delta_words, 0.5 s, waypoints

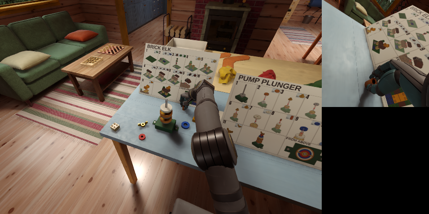R 130 537 564, 0 100 0, -37 0 93, 12, tips 13 26 105, 20 50 106, 5 51 105. Base. Head 22 44. Camera 1342, 0 69 72, 100 0 0

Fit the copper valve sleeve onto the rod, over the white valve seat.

R left 4 up 44 near 4 close 12t501508498i500497499m500495498 B500500500 E500500
